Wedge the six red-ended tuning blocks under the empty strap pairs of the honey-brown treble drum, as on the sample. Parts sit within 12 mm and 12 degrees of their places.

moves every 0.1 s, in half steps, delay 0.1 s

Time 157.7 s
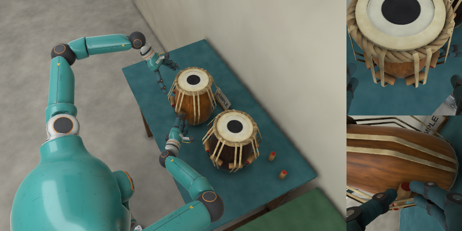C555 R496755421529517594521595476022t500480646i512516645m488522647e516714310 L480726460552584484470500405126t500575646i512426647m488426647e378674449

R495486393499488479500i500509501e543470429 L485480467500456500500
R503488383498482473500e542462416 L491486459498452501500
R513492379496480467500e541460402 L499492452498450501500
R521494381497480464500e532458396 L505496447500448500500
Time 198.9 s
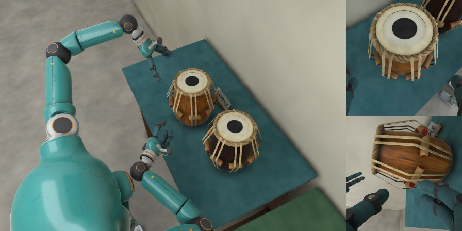C555 R478742402540517590520594473043t500470646i512529647m488530647e508741299 L475709462552584482468500405126t500575645i512426646m488426647e375672448

hold
hold
hold
hold
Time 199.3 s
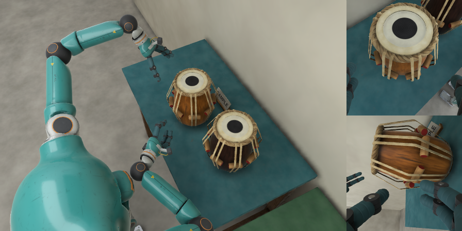C555 R478742402540517590519594473043t500470646i512529647m488530647e508741299 L475709462552584482468500405126t500575645i512426646m488426647e375672448

hold
hold
hold
hold
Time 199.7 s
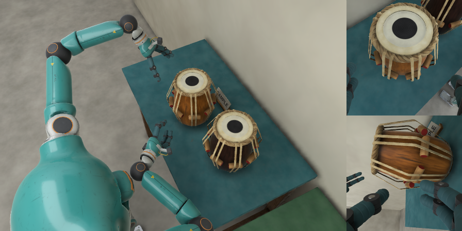C555 R478742402540517590519594473043t500470646i512529647m488530647e508741299 L475709462552584482468500405126t500575645i512426646m488426647e375672448

done
